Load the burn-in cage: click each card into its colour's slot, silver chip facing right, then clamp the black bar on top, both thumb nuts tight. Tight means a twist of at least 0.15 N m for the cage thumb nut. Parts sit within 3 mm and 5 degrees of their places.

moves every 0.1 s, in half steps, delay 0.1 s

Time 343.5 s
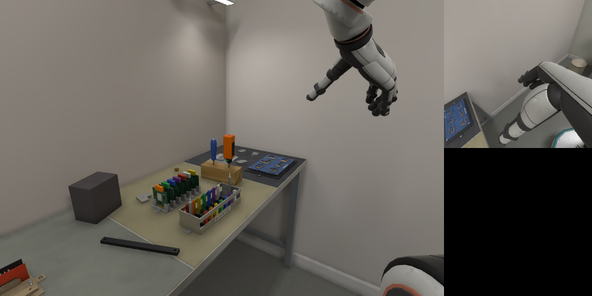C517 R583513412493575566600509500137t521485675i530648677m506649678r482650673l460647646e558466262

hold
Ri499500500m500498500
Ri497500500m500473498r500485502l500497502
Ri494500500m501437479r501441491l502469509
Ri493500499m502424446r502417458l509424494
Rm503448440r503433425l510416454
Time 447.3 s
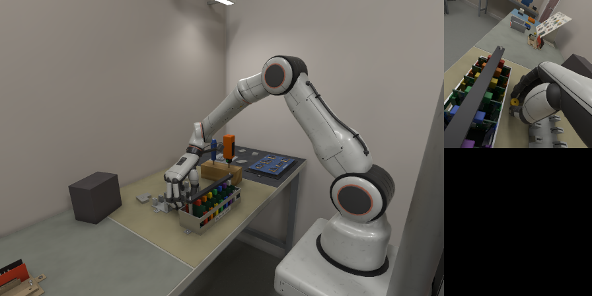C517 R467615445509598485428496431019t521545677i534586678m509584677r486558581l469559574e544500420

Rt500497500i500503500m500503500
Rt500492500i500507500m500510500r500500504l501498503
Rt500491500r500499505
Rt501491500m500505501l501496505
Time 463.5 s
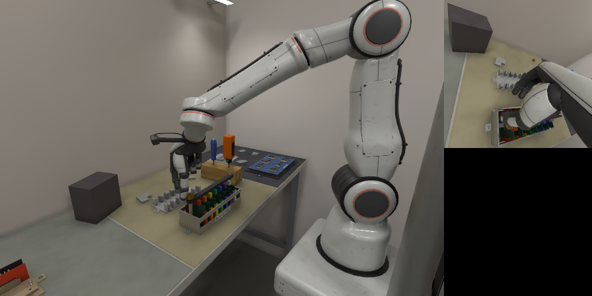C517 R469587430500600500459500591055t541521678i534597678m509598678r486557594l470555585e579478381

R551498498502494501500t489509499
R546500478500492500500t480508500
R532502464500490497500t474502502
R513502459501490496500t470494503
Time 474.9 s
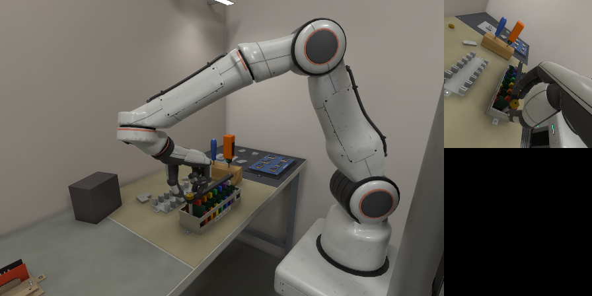C517 R475587418507599509566489575040t521536676i534597678m509597678r486557594l470555585e549486380

R504498527491490508500
R493498543484476513500
R500498554487470510500t502505500
R512498551495470503500t503509499
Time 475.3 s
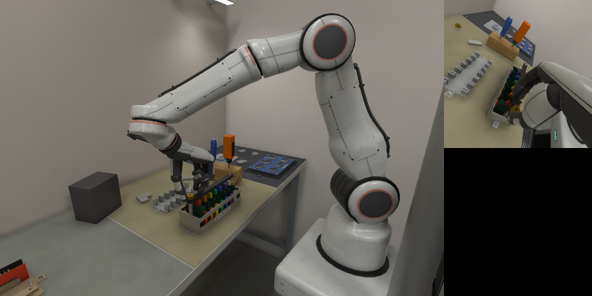C517 R475587425500600502557499582048t520528677i534597678m509597678r486557594l470555585e556483383

R527498533499470502500t500511499
R537498515502470501500t498507499
R536496494502470501500t499501500
R526498478502470501500t499498500
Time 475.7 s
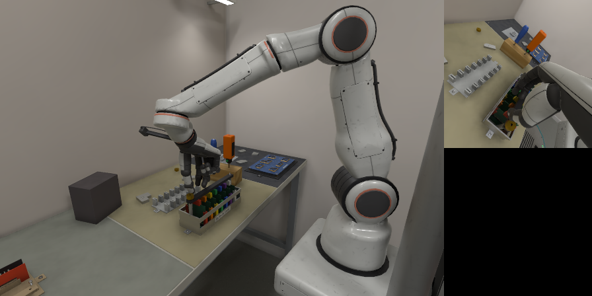C517 R480587431499600500537500593037t522539676i534597678m509597678r486557594l470555585e568480382

R508498465503470500500t500497500
R492498460501470498500t500498500
R471498466500472500500
R457498480500472500500
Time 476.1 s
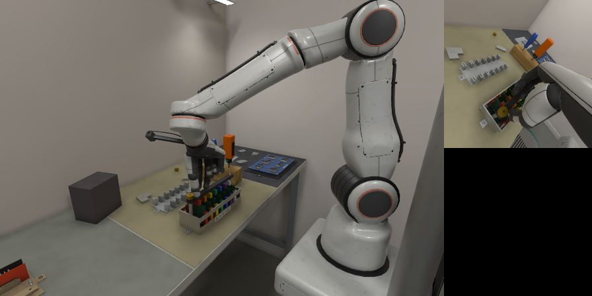C517 R481587423500600501515499599039t521537676i534597678m509597678r486557594l470555585e574479380

R447498498499470502500
R448498516499470502500t507499501
R461498535499472502500t508505500
R476498545500472503500t508510499
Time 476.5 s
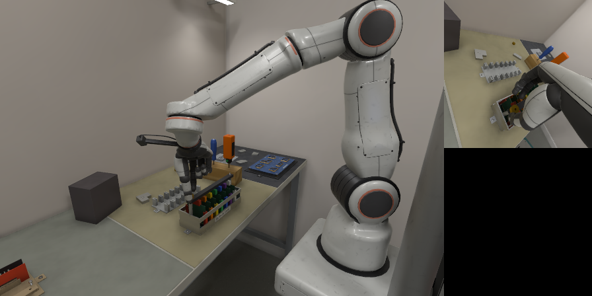C517 R470587423500600501492500600049t519527678i534597678m509597678r486557594l470555585e571479381

R502498545500470503500t503511498
R522498536500472503500t500505499
R532496518500472503500t497500500
R536498501502470501500
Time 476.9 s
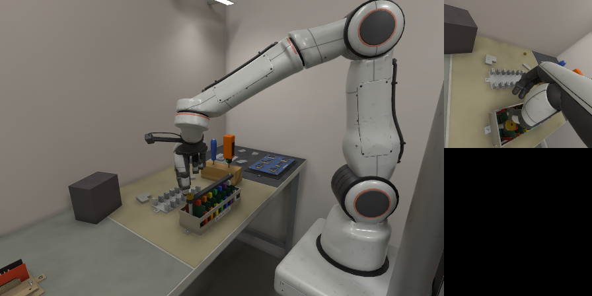C517 R471587431500600500471500596038t524538676i534597678m509597678r486557594l470555585e578478381

R531498479502470501500t498498500
R519498464500472500500
R500498456500472500500
R484498456502474501500t500501500i500498500m500498500
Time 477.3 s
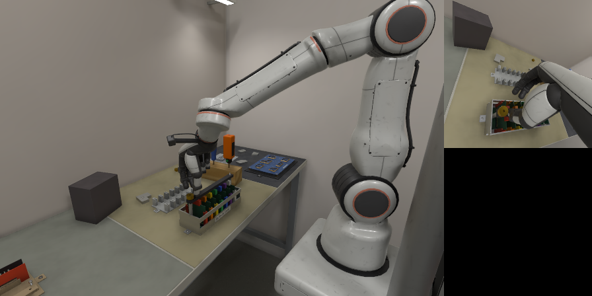C517 R476587425500600501450499586039t521537676i534597678m509597678r486557594l470555585e588478379

R492500457508482506500t502503501i500496500m500495500
R509504461515494513500t504499501i500494500m500493500
R512502476511500512500i500490500m500489500
Rt501501500i500495500m500497500
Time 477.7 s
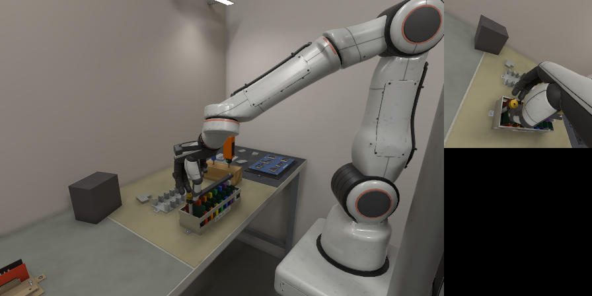C517 R475587417494599509441489580034t521537677i534592678m509591678r486557594l470555585e594478378

Rt501510498i499499499m500499499r500501499l500500499
R500500503500500500500t502520496i499497498m500496497r500500496l500500497
Rt502525493i499492497m499491496r500500496l501500496
Rt499494501i501502501m500501501r500500502l500500501
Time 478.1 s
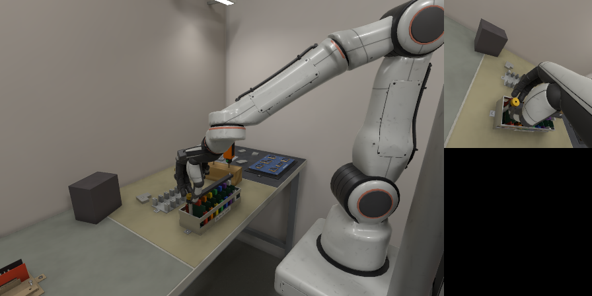C517 R475587417493599510441488580017t522548675i533586677m509585676r486557591l470556582e594478378

Rt499499501i500502501m500501501r499500503
Rt500509498i499497499m500497499r499501499l500501499
Rt502521494i498490497m500491496r500500496l501501496
Rt502521493m500491496r500500496
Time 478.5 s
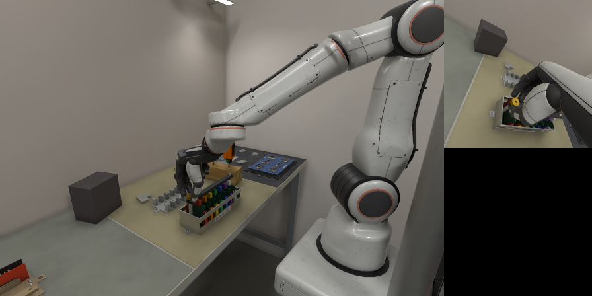C517 R475587417493599510441488580017t522548675i533586677m509585676r486557591l470556582e594478378

Ri499491498m500491497r500500496l501501497
Rr500501496l501501497
Rm499491497r500501496l500501497
Rr500501496l500501497
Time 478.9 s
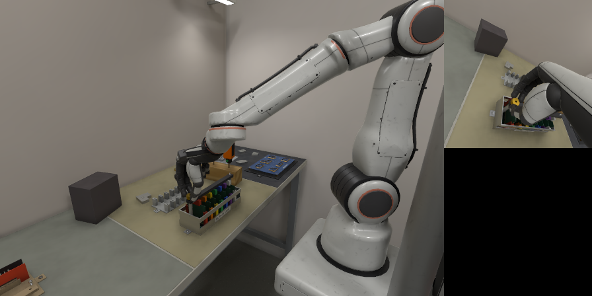C517 R475587417493599510441488580015t522549675i533585677m509584677r486558586l470557578e594478378

R502500501500504500500r500501496l500501497
R500500500500526500500
R498498499500554500500r499501497l500501497
R498498499500568500500t502521493i498490497m500490496r499502498
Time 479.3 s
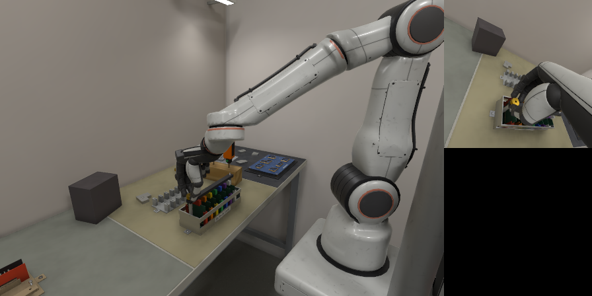C517 R475587417494599510452488587014t521549675i533585677m508584677r486558582l469559574e588478379

R498498499500568500500
R498500499500544500500
R501500498500516497500t506521493i499492497m499488495r500502499
hold
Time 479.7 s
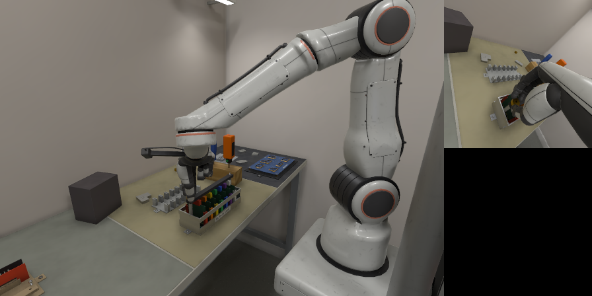C517 R474587416497599512489488599014t517550675i533583677m509585677r486560580l469559572e575478379

Rt508520494
R502498501500504500500
R499498502500526500500
R499498502499554502500
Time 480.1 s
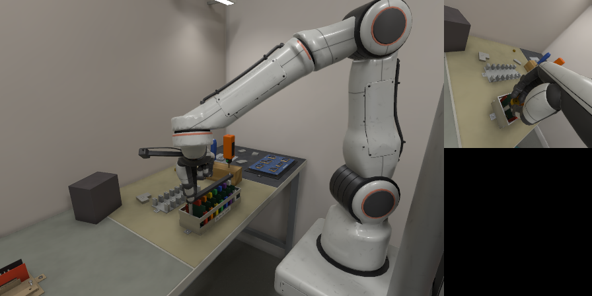C517 R475587416499599512493488599013t518550675i534584677m508584677r486561579l469559572e572479378

R497498500499568502500t509520493i497491497
R497498500500568500500
R498498499501546498500
R500498500500518500500
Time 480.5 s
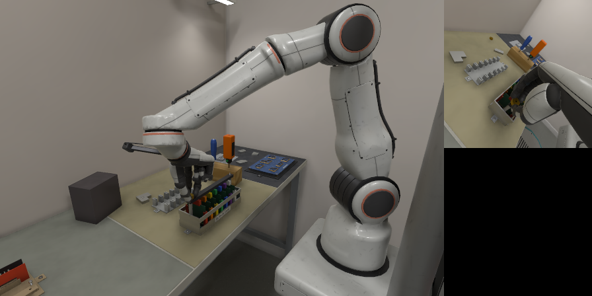C517 R474587416503599511538488592013t517550675i534584677m508585678r486561579l469559572e557483378

Rt512519494m500487494
hold
hold
Rt513520494m499486494
R501498498500516500500
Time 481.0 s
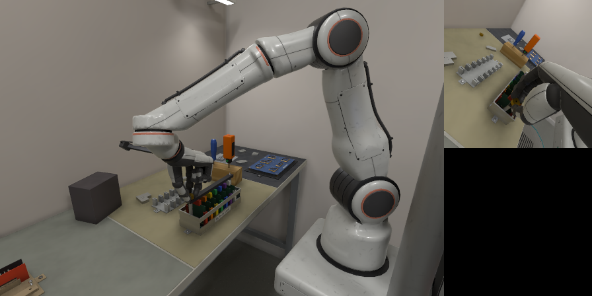C517 R474587416504599511541488591013t517550675i534584677m509585678r486561579l469559572e556483378

R500498500500542500500
R499498502500564500500t514520494
R499498502497572500500
R500500500497560500500t508519493m500484492
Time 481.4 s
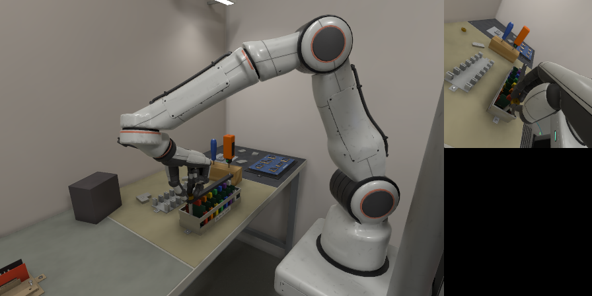C517 R473587417507599510568488572013t524551675i534583677m508587679r486561579l469559572e544488381

R504500495498532499500t501516494m500482491
Rt497512495m499481491
Rt495511496i499495498m499480491
hold
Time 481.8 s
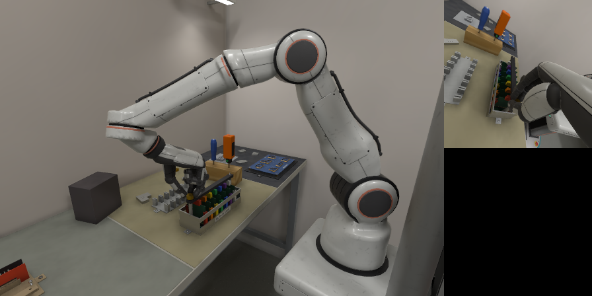C517 R473587418509599508581489557007t530556674i533580676m509588678r486561579l469559572e540490382

R505498491t497506498i499497499m499489495
Rt500501500i499500500m499499500
Rt500499500i500501500m500501500
R506498492t500499500i500501500m500501500
Rt499498499i500501499m500501499
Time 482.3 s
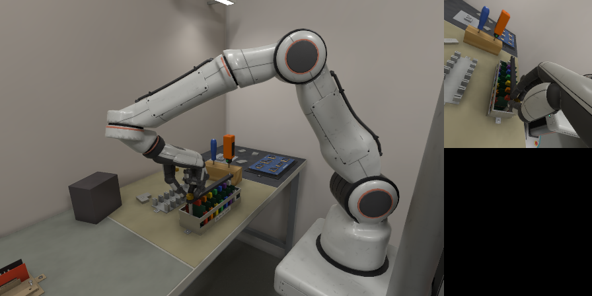C517 R473587417509599508581489557011t532554674i534584677m509591679r486561579l469559572e540490382

Rt499497500i499501499m500501499
Rt496488501i499508500m500506499r500499502l500499502
Rt492480502i500515501m500509499r500497509l501497508
Rt492484502i500516501m500507500r500498506l501498505
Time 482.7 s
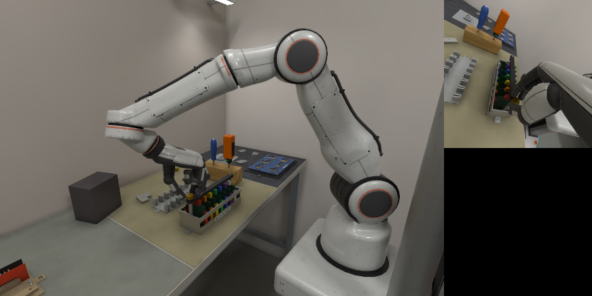C517 R473587416509599507582489557031t527542675i533593677m509597678r486559583l469558575e540490382

Ri500508501m500503500r500496506l501497505
Ri500500501r500497505l501498504
hold
Rt499500500r500500503l501500503
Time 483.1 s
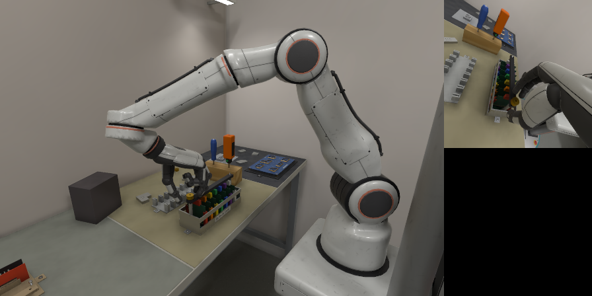C517 R473587416509599507581489557045t522534676i533600678m509599678r486556591l470555582e540490382

Rr500501502
R503494500r500501502l500501502
R503490500r500501502
R501482506500498503500
R499474517502496504500
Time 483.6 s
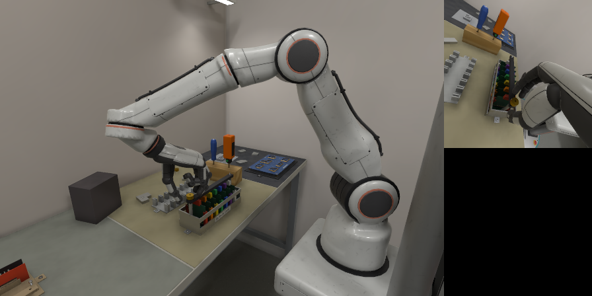C517 R473586416509599507581489557045t522534676i533599678m509599678r486557594l470556584e541490382

R494472539505490507500
R486484571508482512500
R479496594512476517500
R478500606513474519500
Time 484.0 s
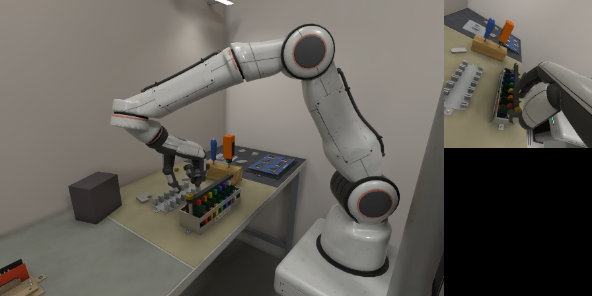C517 R470582428501599512576492565045t521534676i534599678m509599678r486557594l470556584e546487384

R475498612515472520500
R474496613514472517500
R474492613514472511500
R473492615513472506500
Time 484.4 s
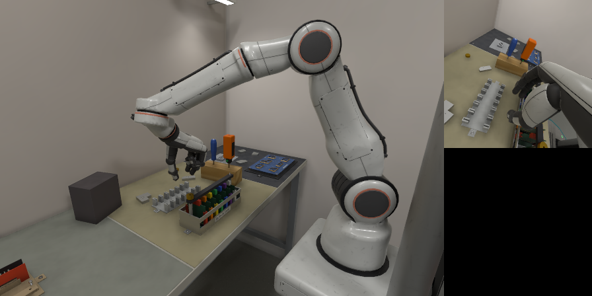C517 R464582453486597519561493579045t521534676i534599678m509599678r486557594l470556584e550486389

R471492614513472503500
R470494615514472501500
R471498614513474500500
R470502618511474499500
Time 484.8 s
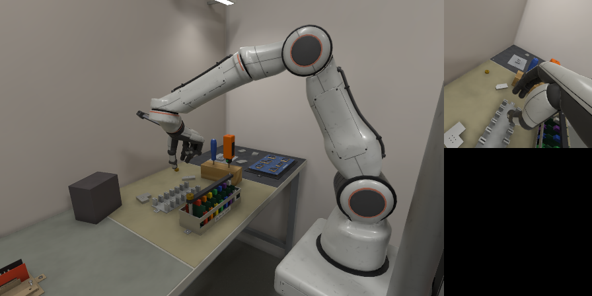C517 R457581479481595523544487589045t521534676i534599678m509599678r486557594l470556584e547488396

R471512614510472498500
R470524615507472495500
R469534610500474490500
R471544608493474486500
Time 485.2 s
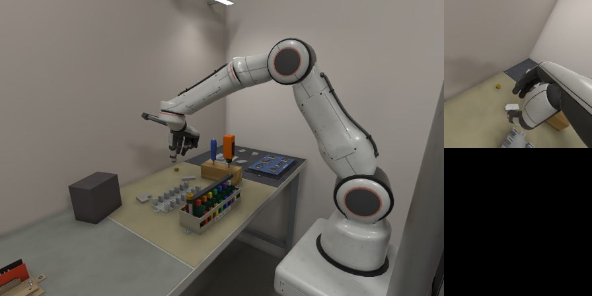C517 R450585503481596523524482595045t521534676i534599678m509599678r486557594l470556584e541496407

R470552605490476484500
R473552599490478484500
R473550589490478487500
R479542576492482488500
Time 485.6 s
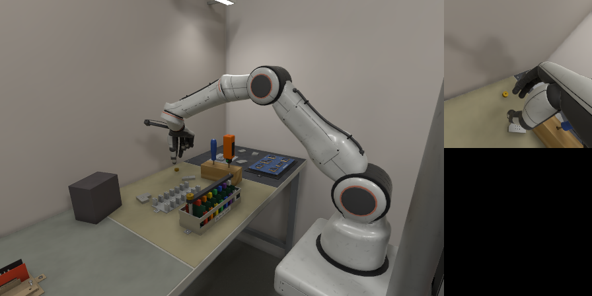C517 R444596525492599511504489599045t521534676i534599678m509599678r486557594l470556584e531513424

R481538564493486489500
R484534551495488493500
R490538534498490496500
R497532516500496500500
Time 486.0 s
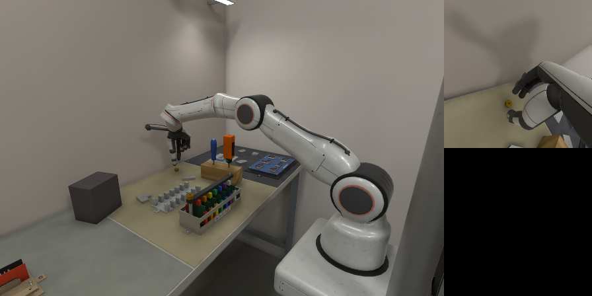C517 R441605538499600504493496600045t521534676i534599678m509600678r486557594l470556584e525532433

R499514504
R500502500502500501500
hold
hold
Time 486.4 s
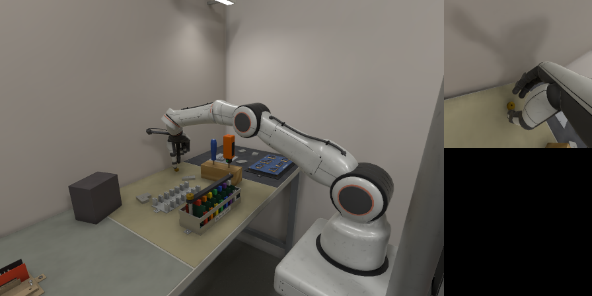C517 R440608539499600504492496600045t521534676i534599678m509600678r486557594l470556584e525533434

hold
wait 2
R503496497
hold
hold
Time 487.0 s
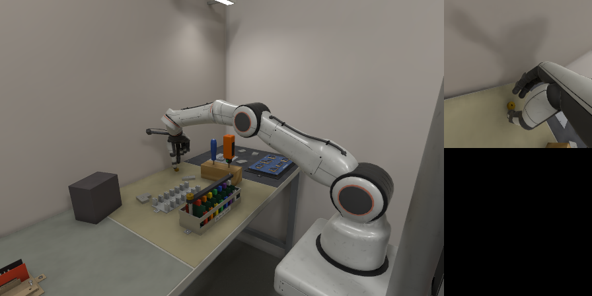C517 R440608538499600504492495600045t521534676i534599678m509599678r486557594l470556584e525532434

hold
R504512501
R504526501t500502500i500496500m500497500
R504530501t500501500i500498500m500499500
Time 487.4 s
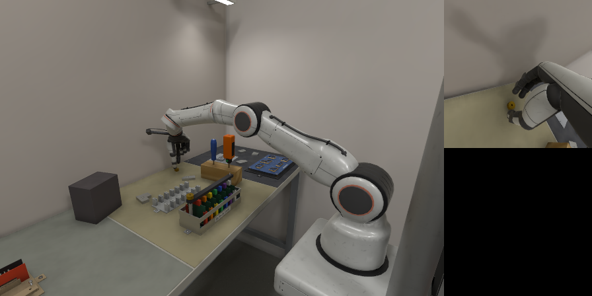C517 R441610539499600504492496600044t521534676i534599678m509599678r486557594l470556584e525533434

R503522500t500506499i500496499m500497499r500500498l500500499
R503516500t500503500i500498500m500497500r499500500l501500500
R501516498t500503500i500497500m500498500r500500499
R501510498t500499501i500500501r500500501l500500501
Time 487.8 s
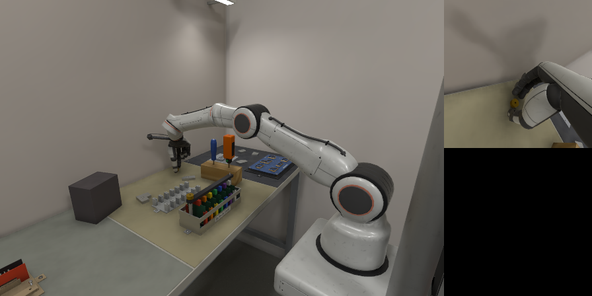C517 R441615539499600504492496600036t522538676i534595678m509596678r486557593l470556584e524534434

Rt500502500i500499500m500499500
Rt500500501i500497500m500498501
Rt500503500i500493499m500496500
Rt500504500i500494500m500495500
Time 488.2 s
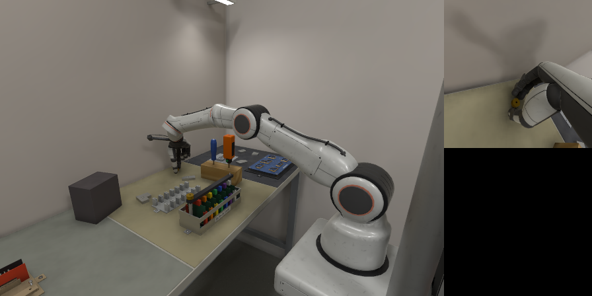C517 R440615539499600504492496600032t521539677i534591678m509593678r486557594l469556585e524534434

Rt500505500i500495500m500494500
Ri500495500m500495500
Rt500505500i500494500m500495500
R504506501t500507500i500495500m500499500
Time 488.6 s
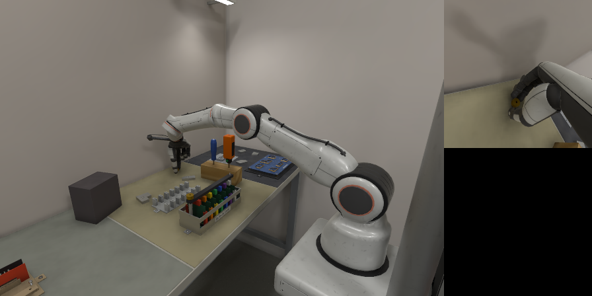C517 R440615539499600504492496600024t521540677i534584678m509587678r486557594l469556585e524535434

Ri500494500
Rt500509499i500494500
Rt500510499i500494500
Rt500510499i500500499
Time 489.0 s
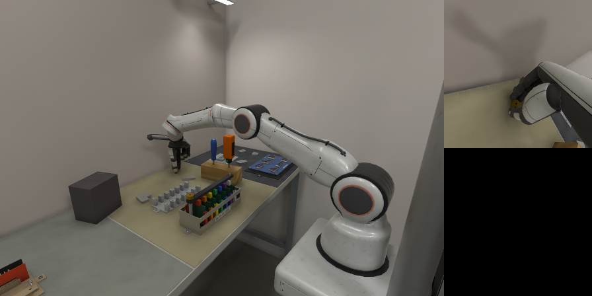C517 R440615538499600504492496600018t521543678i534578679m509587678r486557594l469556585e524534434

Rt501509498i499497499m500498499
Rt501514496i499495498m500495498r500500497l501500497
Rt502518494i498491497m500493497r500500496l501501496
Rt502518494m500493497r500500496
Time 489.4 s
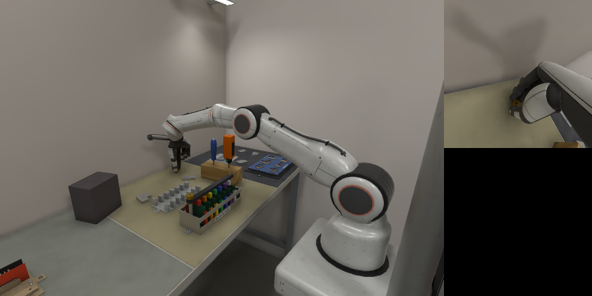C517 R441615538499600504492496600014t521546677i534577678m509585677r486557591l470556582e524534434

Rt502518495i498491497r500500496l501501496
Rr500500496
Rr500501496l501501497
Rr500501496l500501497
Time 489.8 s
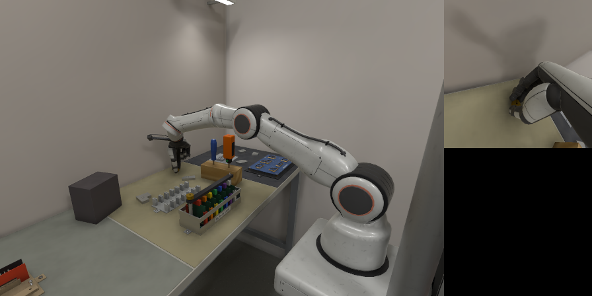C517 R441615539499600504492496600013t521546677i534576678m509584677r486557586l470557578e524534434

R504502501
R507484498503500500500t502519495i498493497r500501496l500501497
R509458495506498502500
R516430484511498509500i498492497m499493498r499501497l500501497
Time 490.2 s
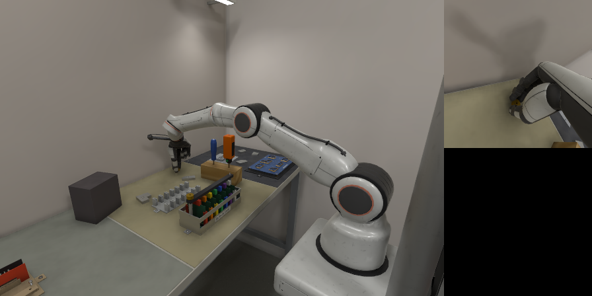C517 R441612538498600506491494599013t521547677i534576678m509585677r486558582l470559574e526530433

R523416475515498513500
R528412469517496514500t502514496m499493498r499502498
R531406466519494515500t501512496i498493497
R536402462519494515500t501514496i498492497m500493497r500502499
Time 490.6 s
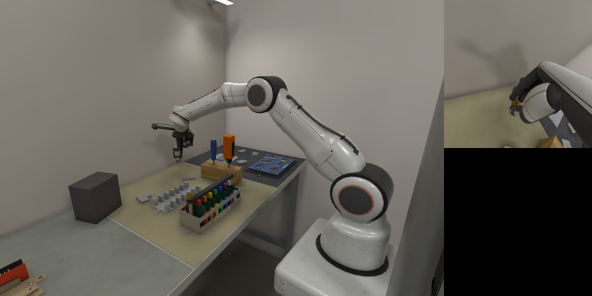C517 R446593533487597518490480597013t521547677i534576678m508585678r486560580l469559572e537507423

R546406450517492514500t502516495
R558418439514490511500t502517495m500492496
R569442425509490505500m500492497
R581462414504488498500i497492497
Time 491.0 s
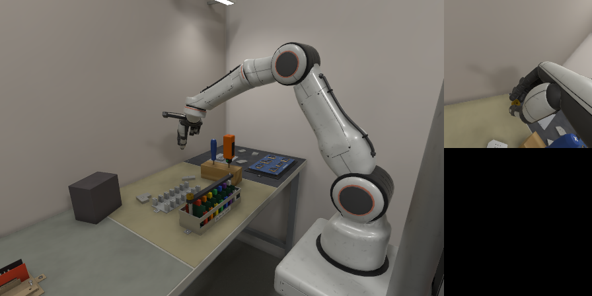C517 R457575520477593529485468593012t521547677i534576678m509585678r486561579l469559572e554489408

R586480408498484493500
R589492407495484488500
R588500409490484484500
R585504409484484482500
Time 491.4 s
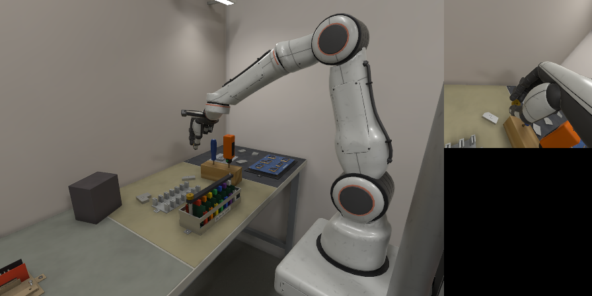C517 R475572500480595525472470591013t521547677i533576678m509585678r486561579l469559572e572480391

R577504416481486479500
R568504424479486478500
R564508426478486479500
R573512418480484481500
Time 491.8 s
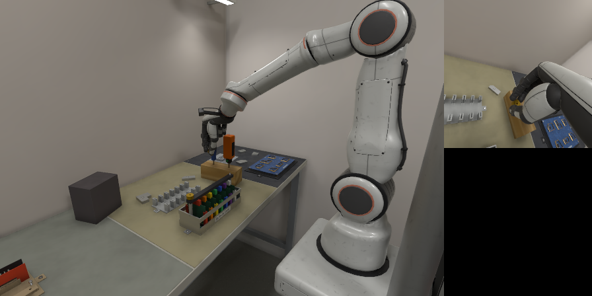C517 R491573482491599512459486590013t521547677i533576678m509585678r486561579l469559572e585478380

R573518418484484484500
R567526425489486491500
R551532441494490495500
R531534466495494496500
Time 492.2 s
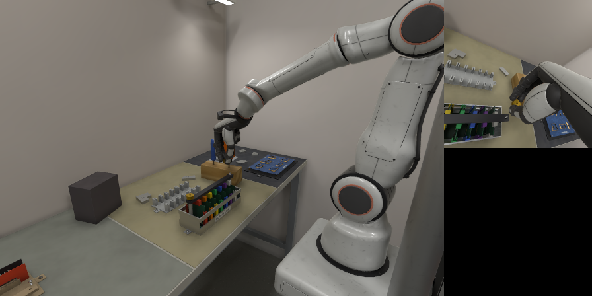C517 R506578465497600506450493586013t521547677i533576678m509585678r486561579l469559572e597479368

R511528486
R503516497t502515496i499492498
Rt502512497i499494498m500494497
hold
